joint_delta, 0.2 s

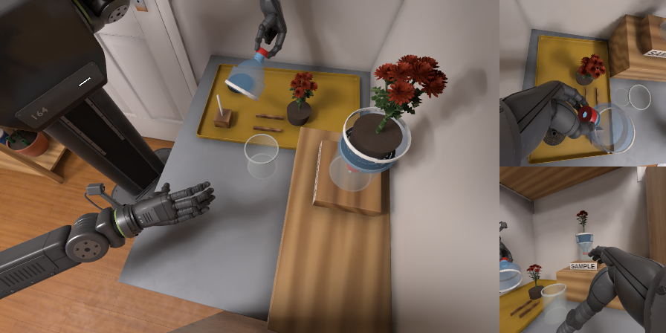R joints 58 46 -79 113 -148 0 -101, 473 36 195, -8 88 -46, 79 34 51, 81, tips 13 -28 93, 18 106 93, 3 107 94, -11 107 91, -25 103 73. L joints 140 12 122 112 -117 -65 -30, 367 419 223, 1 -81 -59, -49 -52 70, 24, tips 13 -20 104, 19 -58 105, 4 -57 105, -9 -36 47, -18 -35 43. Torso joints 690. Base. Camera 728 -19 680, -33 31 -89, 76 64 -6

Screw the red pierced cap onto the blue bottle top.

R483445485439552377431500t500500500i500499500m500500500r500500500l500500500 L520506527525485489602485t502468487i498517494m500516493r500500500l501501500 B500500500
